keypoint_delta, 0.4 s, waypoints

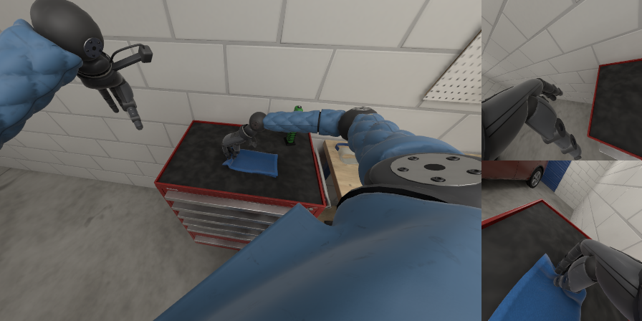R -43 533 511, -3 100 1, -97 -3 22, 2, tips 16 36 125, 24 54 125, 6 55 126, -13 48 121. L -294 241 389, 0 100 0, 59 0 -81, 96, tips 17 13 122, 29 -106 123, 6 -107 125, -18 -107 121. Camera 558, 0 74 67, 100 0 0

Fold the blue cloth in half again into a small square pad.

R556452487495499500504499498t502520493i499488496m500493497r500500500 L501499499500501501500501501
